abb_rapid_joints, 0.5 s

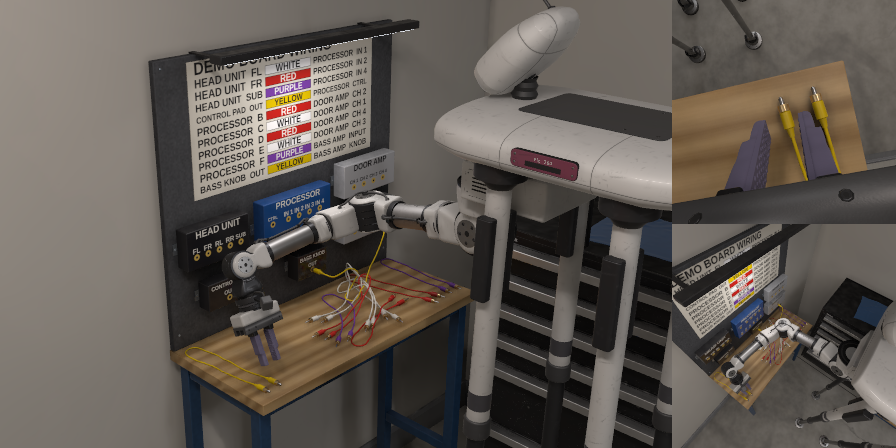R joints 8 80 -99 90 106 -86 -101, 580 329 65, -43 0 -90, -1 100 0, 26. Torso joints 671. Camera -781 1483 1117, 65 -66 -38, -71 -71 0
MoveAbsJ [8.4,80.4,-98.6,89.6,105.6,-85.6,-101.0], vmax, fine, tool0;
g_MoveTo 26.3;
Set_torso [671.0];

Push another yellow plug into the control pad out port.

MoveAbsJ [7.2,77.8,-100.3,87.4,103.0,-85.4,-105.4], vmax, fine, tool0;
